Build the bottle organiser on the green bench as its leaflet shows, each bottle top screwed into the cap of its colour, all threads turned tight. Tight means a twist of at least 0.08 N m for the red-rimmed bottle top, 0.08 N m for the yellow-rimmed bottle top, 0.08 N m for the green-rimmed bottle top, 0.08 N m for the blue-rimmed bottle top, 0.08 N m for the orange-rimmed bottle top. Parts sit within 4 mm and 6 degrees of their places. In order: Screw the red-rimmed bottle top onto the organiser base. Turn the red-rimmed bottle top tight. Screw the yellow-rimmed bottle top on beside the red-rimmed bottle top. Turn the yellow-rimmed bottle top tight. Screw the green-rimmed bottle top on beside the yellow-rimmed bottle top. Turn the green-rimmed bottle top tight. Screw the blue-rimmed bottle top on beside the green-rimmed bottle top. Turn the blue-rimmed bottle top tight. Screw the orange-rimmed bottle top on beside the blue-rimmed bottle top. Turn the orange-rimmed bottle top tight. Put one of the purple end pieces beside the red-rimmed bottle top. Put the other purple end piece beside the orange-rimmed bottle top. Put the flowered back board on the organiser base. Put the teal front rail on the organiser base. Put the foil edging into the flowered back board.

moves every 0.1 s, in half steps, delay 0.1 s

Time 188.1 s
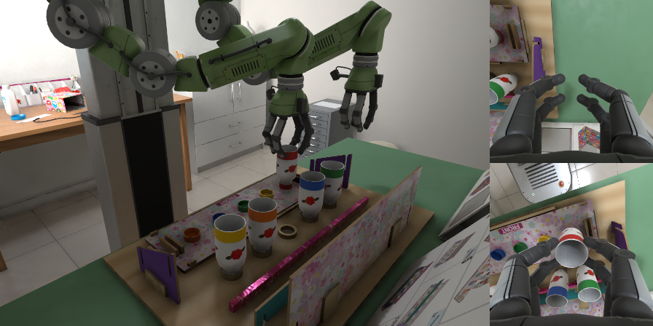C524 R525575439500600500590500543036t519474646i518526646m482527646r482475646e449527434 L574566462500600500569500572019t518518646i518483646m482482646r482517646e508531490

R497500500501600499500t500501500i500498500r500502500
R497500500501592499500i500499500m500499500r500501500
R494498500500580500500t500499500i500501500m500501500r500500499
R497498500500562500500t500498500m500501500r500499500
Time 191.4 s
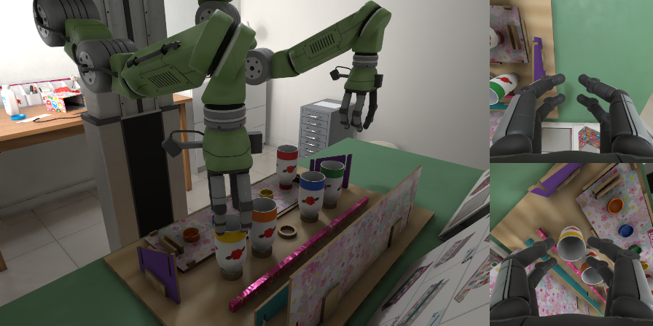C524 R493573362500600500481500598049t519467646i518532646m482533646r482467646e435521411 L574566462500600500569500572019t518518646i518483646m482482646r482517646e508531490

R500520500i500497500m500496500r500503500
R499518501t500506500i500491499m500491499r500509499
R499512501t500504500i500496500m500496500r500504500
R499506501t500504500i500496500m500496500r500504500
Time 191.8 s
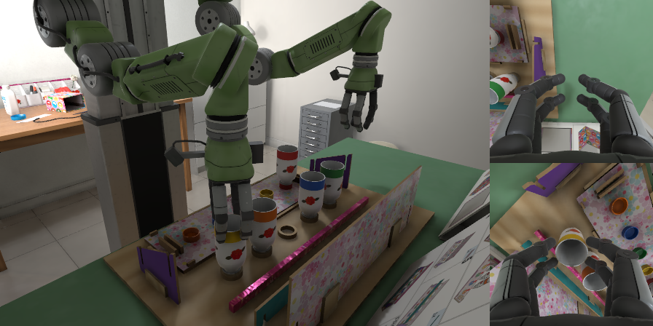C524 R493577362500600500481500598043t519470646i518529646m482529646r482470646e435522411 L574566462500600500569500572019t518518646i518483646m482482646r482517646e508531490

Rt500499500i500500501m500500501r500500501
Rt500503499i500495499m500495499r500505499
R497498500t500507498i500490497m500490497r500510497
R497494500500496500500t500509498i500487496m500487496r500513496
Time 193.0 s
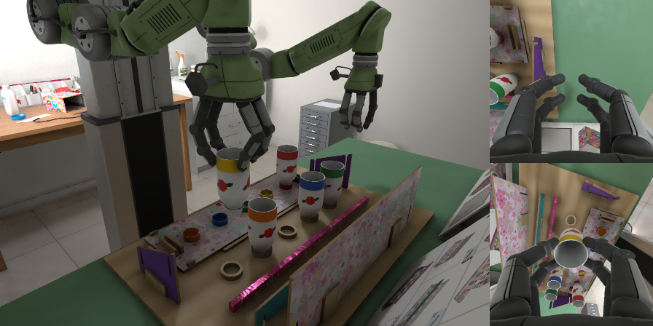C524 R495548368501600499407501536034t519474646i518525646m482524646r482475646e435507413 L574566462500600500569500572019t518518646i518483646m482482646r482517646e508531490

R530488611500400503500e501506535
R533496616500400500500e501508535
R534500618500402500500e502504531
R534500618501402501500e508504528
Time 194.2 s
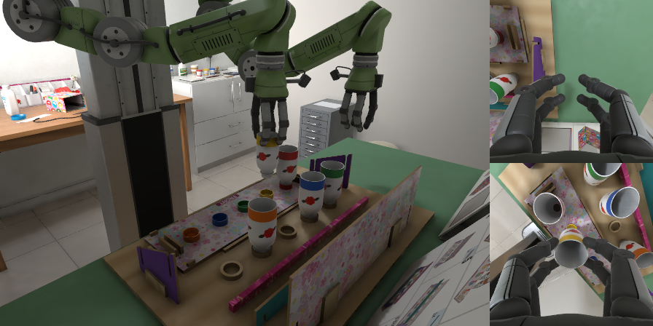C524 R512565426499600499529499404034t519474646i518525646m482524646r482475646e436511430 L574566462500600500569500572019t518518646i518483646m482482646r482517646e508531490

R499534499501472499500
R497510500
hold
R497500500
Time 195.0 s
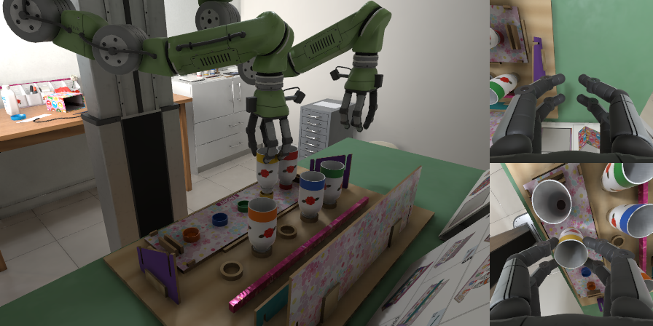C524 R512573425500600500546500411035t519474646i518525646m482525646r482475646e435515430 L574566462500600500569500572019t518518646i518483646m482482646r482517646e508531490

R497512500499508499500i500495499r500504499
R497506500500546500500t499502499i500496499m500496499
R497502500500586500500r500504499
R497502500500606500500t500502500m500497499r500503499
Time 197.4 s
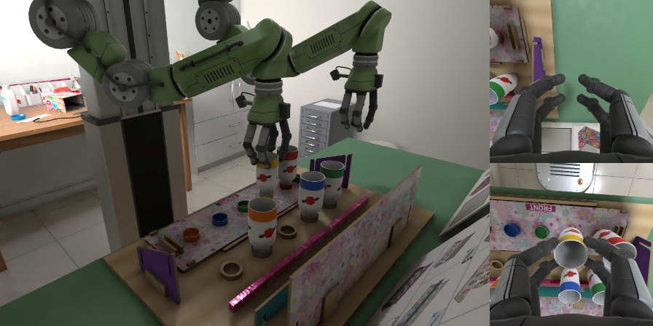C524 R512575425501600500570500571036t519474646i518525646m482525646r482474646e437533430 L574566462500600500569500572019t518518646i518483646m482482646r482517646e508531490

R496502499501610501500
R496502499500610500500
R497502500500608500500t500501500i500497500m500498500r500502500
R496502501500596500500i500499500m500499500r500501500
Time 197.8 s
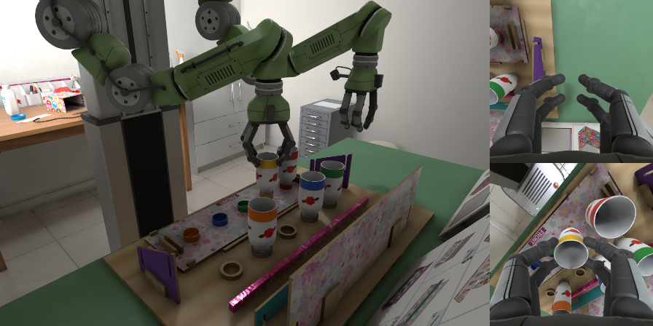C524 R512576425500600500600500495036t519474646i518525646m482525646r482474646e438535430 L574566462500600500569500572019t518518646i518483646m482482646r482517646e508531490

R496502501500582500500t500499500i500501500m500501500r500499500
R497500500501562499500i500502500m500501500
R497500500501542499500t500498500i500502500m500502500r500498500
R497498500500528500500t500497500i500503500m500502500r500497500
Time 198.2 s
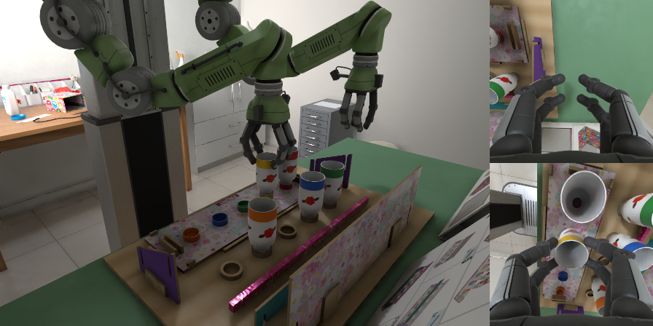C524 R512576425501600500582499443039t519473646i518527647m482527646r482473646e438536430 L574566462500600500569500572019t518518646i518483646m482482646r482517646e508531490

R497498500500510500500t500496500i500504500m500504500r500496500
R497496500500464500500
R497496500500420500500i500503500m500503500r500497500
R497496500500400500500e497484500 Le501502499
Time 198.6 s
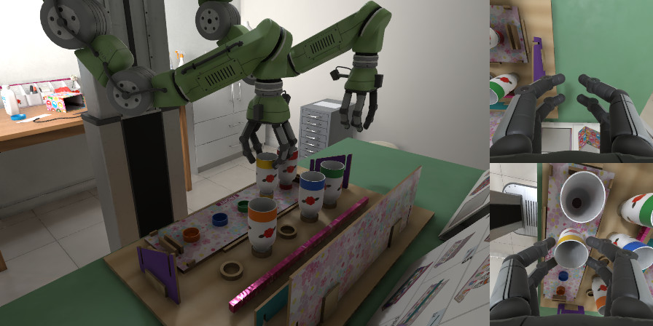C524 R512575425500600500588500453046t519469646i518531647m482531646r482469646e438536430 L574566462500600500569500572019t518518646i518483646m482482646r482517646e508531490

R496498499499396499500t500499500
R497498500499396499500m500501500
R497500500500396500500
R497500500500396500500
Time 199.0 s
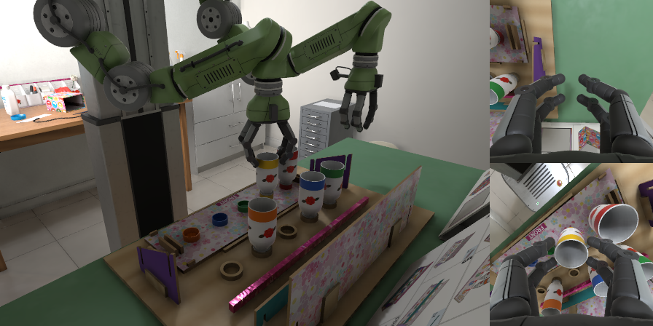C524 R512575425501600500595499530048t519468646i518532647m482532646r482468646e437534430 L574566462500600500569500572019t518518646i518483646m482482646r482517646e508532490

R496500501500396500500i500501500
R497498500499396499500
R499498501499396499500
R497498500500396500500
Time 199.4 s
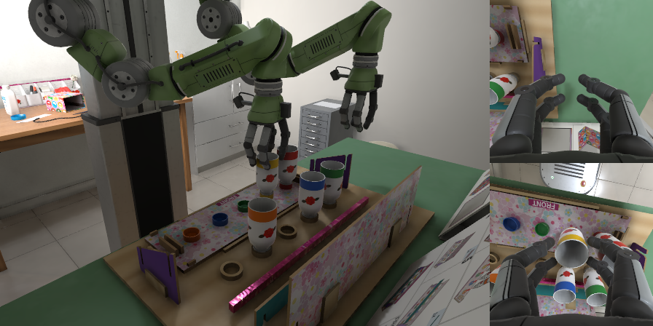C524 R512575425501600500546499589049t519468646i518532647m482532646r482468646e437532430 L574566462500600500569500572019t518518646i518483646m482482646r482517646e508532490

R497498500500396500500
R497500500499396499500
R497500500499396499500
R497498500499396499500
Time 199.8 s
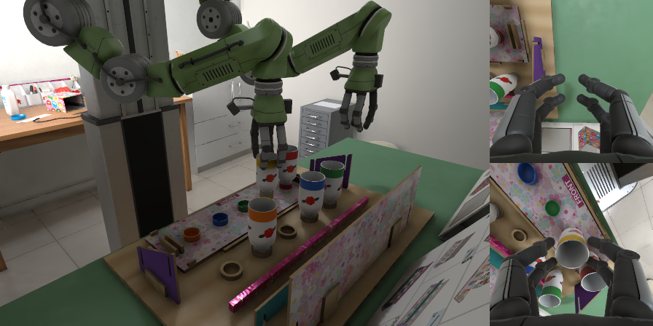C524 R512575425501600500469500595049t519468646i518532647m482532646r482468646e436530430 L574566462500600500569500572019t518518646i518483646m482482646r482517646e508532490

R497498500499396499500
R497500500497396500500
R496500501499396501500
R497498500500396500500
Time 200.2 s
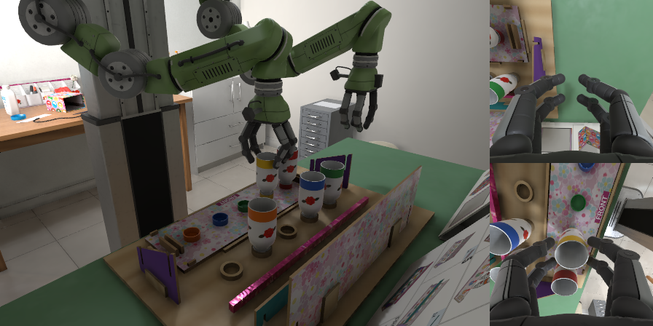C524 R512575425500600500410500544049t519468646i518532647m482532646r482468646e436527430 L574566462500600500569500572019t518518646i518483646m482482646r482517646e508532490

R497498500500396500500
R497498500499396499500
R497498500499396499500t500502500i500497500m500498500r500503500
R497500500500398500500t500504500i500495500m500496500r500505500
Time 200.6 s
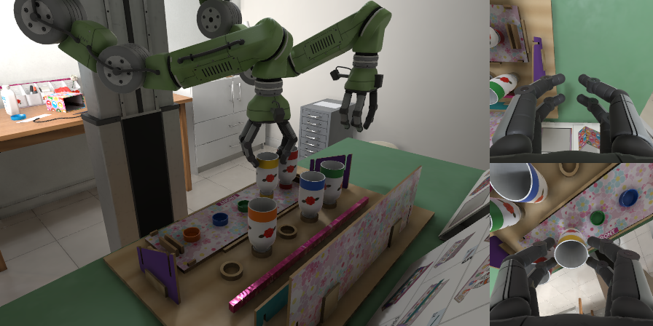C524 R512575425500600500406500467049t519468646i518532647m482532646r482468646e436524430 L574566462500600500569500572019t518518646i518483646m482482646r482517646e508532490

R497500500500404500500t500504500m500496500
R497498500500440500500t500504500i500495500m500496500r500505500
R497498500t500504500i500495500m500496500r500505500
Rt500502500i500499500m500499500r500501500
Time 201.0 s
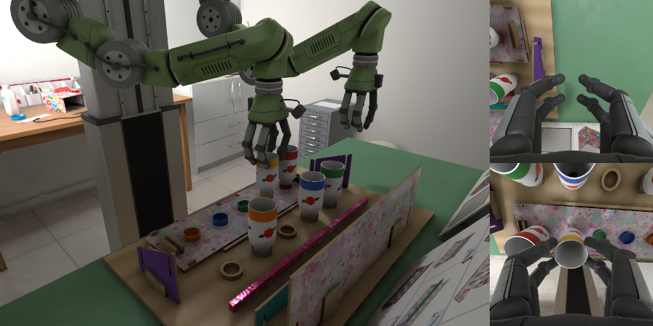C524 R512575425500600500438500422039t519472646i518527647m482528646r482473647e435522430 L574566462500600500569500572019t518518646i518483646m482482646r482517646e508532490

Rt500502499i500496499m500496499r500505499
R496500499501508499500
R496500499501542499500t500503499i500495499m500495499r500506499
R497498500500580500500
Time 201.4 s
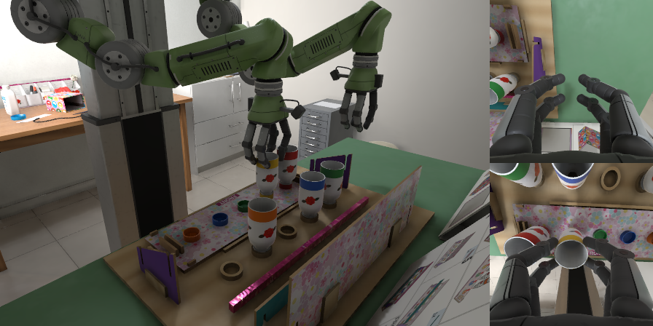C524 R512575425500600500433501426036t519473646i518525646m482526646r482473647e435522430 L574566462500600500569500572019t518518646i518483646m482482646r482517646e508532490

R497498500500598500500
R497500500500602500500
R497500500500602500500
R497498500500602500500
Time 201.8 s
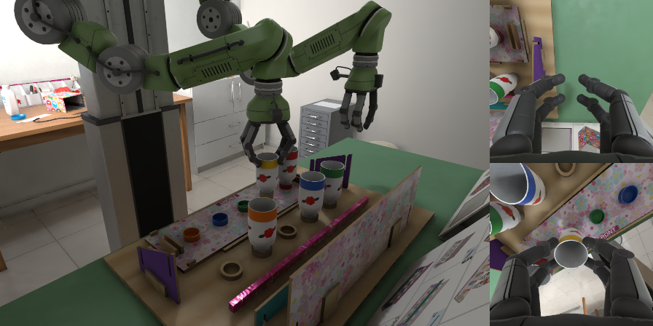C524 R512575425500600500400500490036t519473646i518525646m482526646r482474647e435525430 L574566462500600500569500572019t518518646i518483646m482482646r482517646e508532490

R497500500500602500500
R499500499500602500500
R497498500500602500500
R497498500501602499500
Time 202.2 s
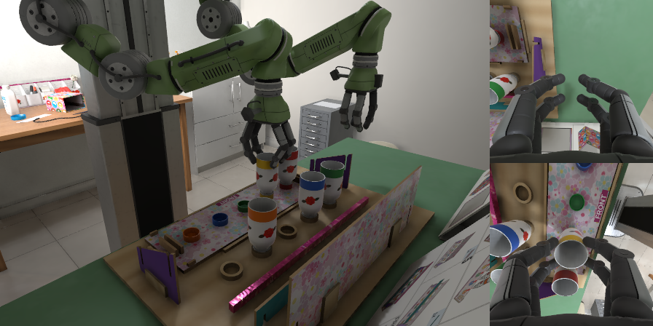C524 R512575425500600500422501563036t519474646i518525646m482526646r482474647e436528430 L574566462500600500569500572019t518518646i518483646m482482646r482517646e508532490

R497500500501602499500
R497500500501602501500
R497500500501600501500
R499498499500600500500
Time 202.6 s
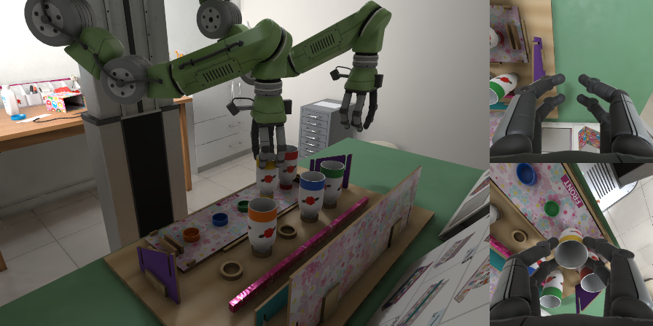C524 R512576425500600500489500599036t519474646i518525646m482527646r482474647e436530430 L574566462500600500569500572019t518518646i518483646m482482646r482517646e508532490

R497498500500602500500
R497500500500602500500
R497500500501602499500
R497498500501602499500
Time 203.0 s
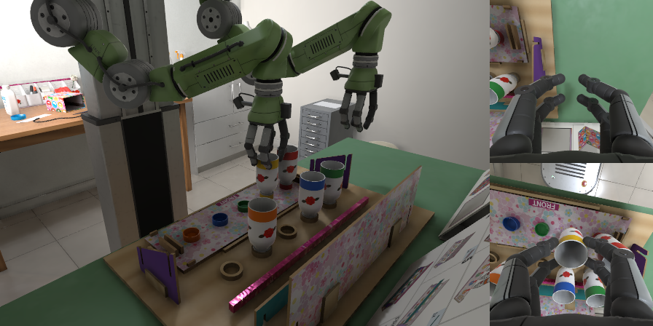C524 R512576425500600500562500579036t519474646i518525646m482527646r482474647e437533430 L574566462500600500569500572019t518518646i518483646m482482646r482517646e508532490

R497500500500602500500
R497500500501602501500
R497500500503602500500
R497500500501600499500t500502500i500497499m500496499r500504499
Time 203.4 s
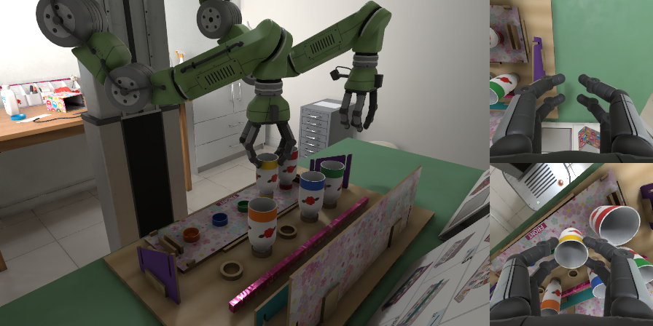C524 R512576425500600500599500513035t519474646i518525646m482526646r482474647e438535430 L574566462500600500569500572019t518518646i518483646m482482646r482517646e508532490

R496498499500592500500t500501500i500499500m500499500r500502500
R497498500500580500500t500499500i500501500m500501500r500499500
R497498500500562500500t500498500i500501500m500502500r500498500
R497498500500544500500t500497500i500501500m500503500r500498500
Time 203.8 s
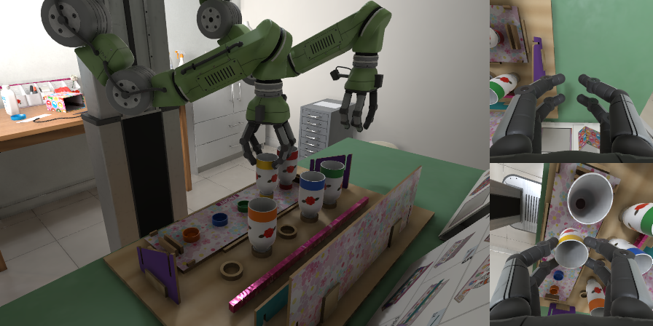C524 R512576425500600500587500450037t519473646i518527647m482527646r482473647e438536430 L574566462500600500569500572019t518518646i518483646m482482646r482517646e508532490

R497498500500528500500t500497500i500502500m500503500r500498500
R497498500500516500500t500497500i500504500m500503500r500497500
R497498500500508500500i500505500m500503500r500496500
Rt500498500
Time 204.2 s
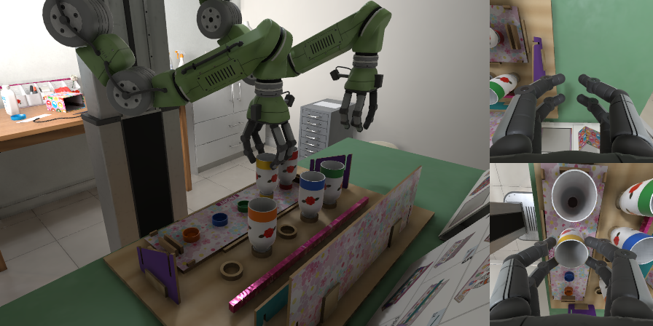C524 R512576425500600500576500435044t519470646i518529647m482530646r482470647e438536430 L574566462500600500569500572019t518518646i518483646m482482646r482517646e508532490

hold
hold
R497476500501496499500t500499501i500501500m500501501r500499500
R503458500501488499500
R521466496500456500500m500501500
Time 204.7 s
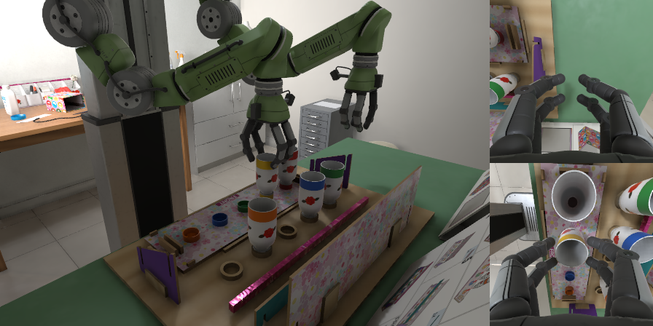C524 R512574425500600500576500435048t519468646i518532647m482532646r482468647e439536430 L574566462500600500569500572019t518518646i518483646m482482646r482517646e508532490

R540482492499424501500
R550492491499408499500e547470493
R551496492499404499500e542470495
R548498492499406499500
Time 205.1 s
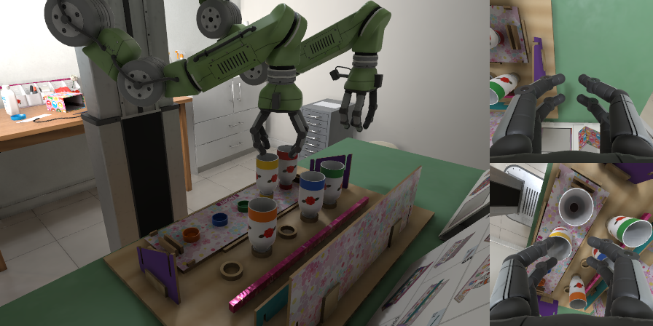C524 R520569424500600500598500479049t519467647i518532647m482533647r482468647e447530429 L574566462500600500569500572019t518518646i518483646m482482646r482517646e508531490

R548500492499406499500
R547500491501404499500
R547498491501404499500
R548498492500406497500
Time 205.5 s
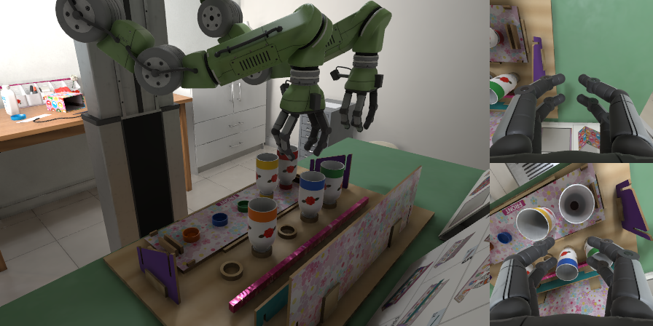C524 R531569422500600500587500550049t519467647i518532647m482533646r482468647e457524428 L574566462500600500569500572019t518518646i518483646m482482646r482517646e508531490

R550498491499406499500
R548500492499406499500
R545502492500406497500
R533512493500414497500
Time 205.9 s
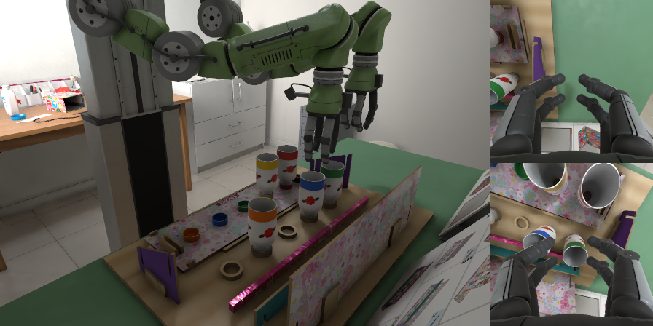C524 R543569420499600500532500595049t519467647i518532647m482533646r482468647e467517427 L574566462500600500569500572019t518518646i518483646m482482646r482517646e508531490

R520520495500430497500
R507516499499458499500
R500504500
hold
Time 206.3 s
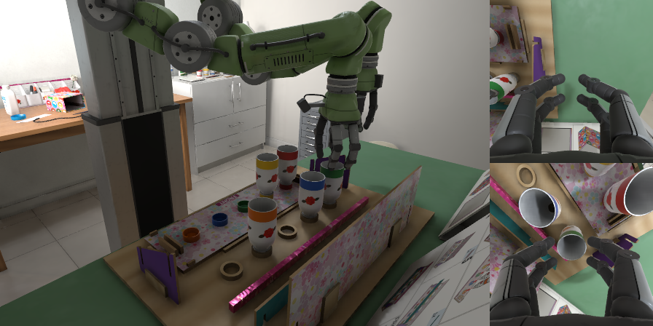C524 R549573419500600500481500598049t519467647i518532647m482533646r482468647e472513426 L574566462500600500569500572019t518518646i518483646m482482646r482517646e508531491

hold
hold
R496508499
R494518500t499503500i500497500m500497500r500503500
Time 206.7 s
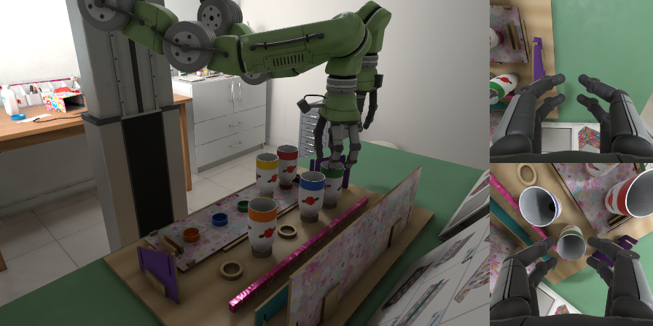C524 R549573419500600500481500598049t519467647i518532647m482533646r482468647e471513426 L574566462500600500569500572019t518518646i518483646m482482646r482517646e508531491

R494520500t499504499i500496499r500504499
R497518500501500499500t500507498i500491498m500491498r500510498
R497512500t500505500i500496500m500496500r500504500
R497504500500500500500t500504501i500497501m500496501r500504501
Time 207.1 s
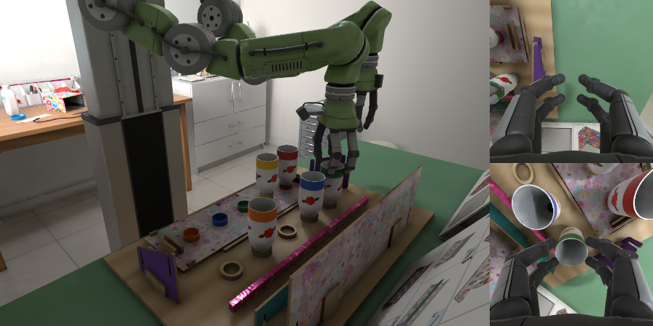C524 R549577419500600500481500598041t518472646i518528646m482529646r482472646e471514426 L574566462500600500569500572019t518518646i518483646m482482646r482517646e508531490

Rt500500501i500499500m500499500r500501500
Rt500503498i500493498m500493498r500507498
Rt500507497i500488496m500488496r500512496
R496494499500496500500t500508497i500488497m500488497
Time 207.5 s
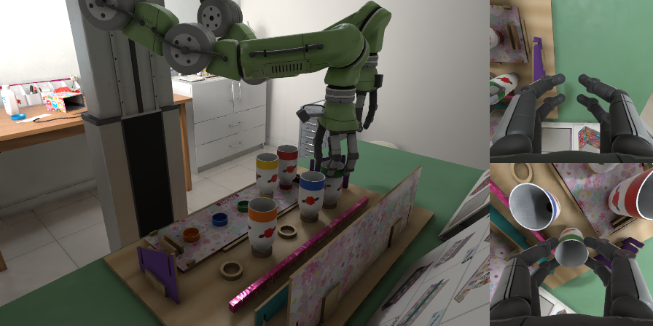C524 R549578419500600500481500598037t518473647i518526646m482527646r482474646e471514426 L574566462500600500569500572019t518518646i518483646m482482646r482517646e508531491

R496474499500480500500
R497450500500458500500i500490498r500511497
R494424500500436500500
R492406500500418500500
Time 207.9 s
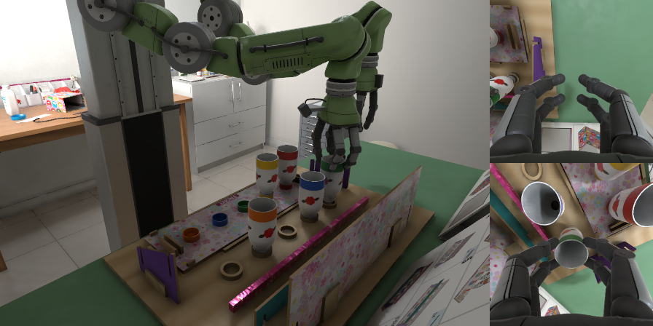C524 R549573419500600500465500594035t519474646i518525646m482526646r482475646e471513426 L574566462500600500569500572019t518518646i518483646m482482646r482517646e508531491

R487402498500408500500
R477406497500402500500
R458424494500400500500
R435448491499402501500
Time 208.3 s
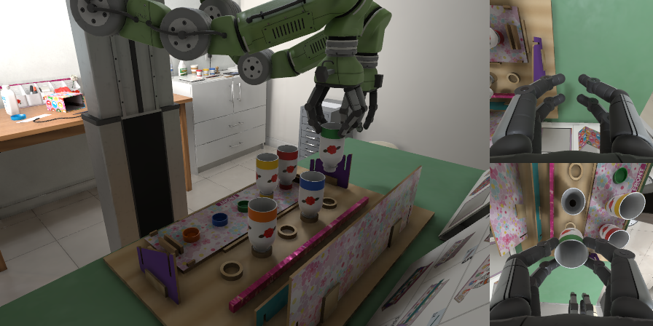C524 R546553419501600500414501551035t519474646i518525646m482526646r482475646e470507426 L574566462500600500569500572019t518518646i518483646m482482646r482517646e508531491

R410474488499402501500
R393492485499402501500
R386498483499402501500
R386500483499402501500
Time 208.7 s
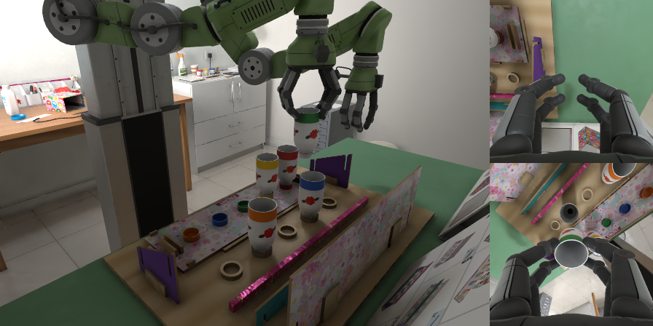C524 R529546416501600500402501480035t519474646i518525646m482526646r482475646e454505426 L574566462500600500569500572019t518518646i518483646m482482646r482517646e508531491

R387502485500402503500e402504506
R393508485500402503500e412520507
R421536488499402501500e432530508
R452566494497402503500e453530507
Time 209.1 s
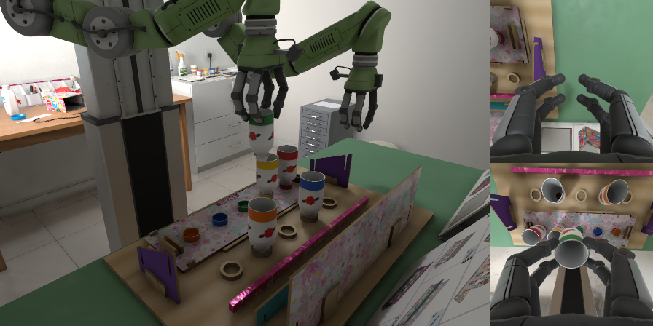C524 R505546413502600501442501419035t519474646i518525646m482526646r482475646e432508427 L574566462500600500569500572019t518518646i518483646m482482646r482517646e508531490

R476588498499406504500e472530505
R492594500500414503500e483524503
R497578500500430500500
R497556500500450497500
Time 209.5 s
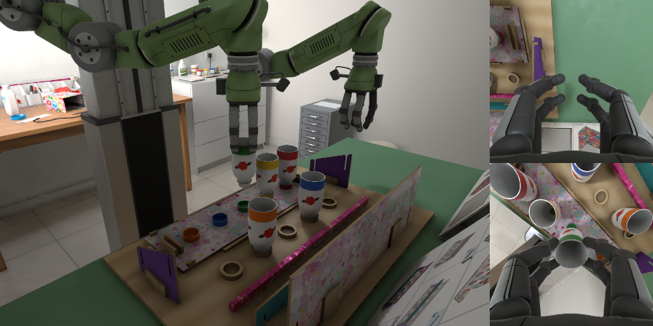C524 R499564412500600500509500400035t519474646i518525646m482526646r482475646e425514428 L574566462500600500569500572019t518518646i518483646m482482646r482517646e508532490

R497530500500474497500
hold
hold
R499498501500500500500
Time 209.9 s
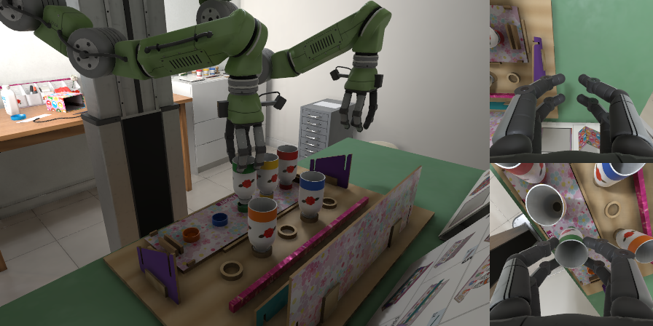C524 R499571412500600500532500405035t519474646i518525646m482526646r482475646e423516429 L574566462500600500569500572019t518518646i518483646m482482646r482517646e508532490

hold
R497500500t500506499i500491498m500491498r500510498
R497506500t500504499i500493498m500493498r500508498
R497512500t500503500i500494499m500494499r500506499
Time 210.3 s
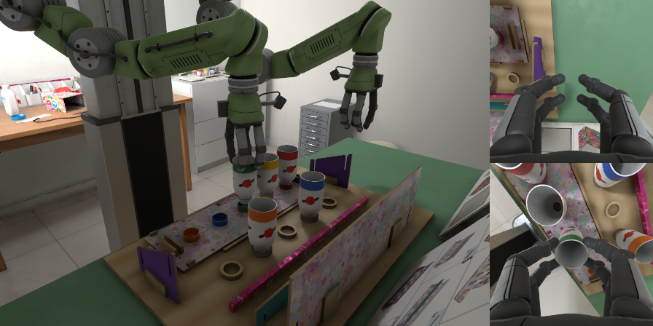C524 R499572412500600500532500405035t519474646i518525646m482526646r482475646e423516428 L574566462500600500569500572019t518518646i518483646m482482646r482517646e508532490

R497514500i500495499m500495499r500505499
R497512500500508500500t500502499i500496499m500496499
R497508500500546500500i500497499m500497499r500504499
R497502500500588500500
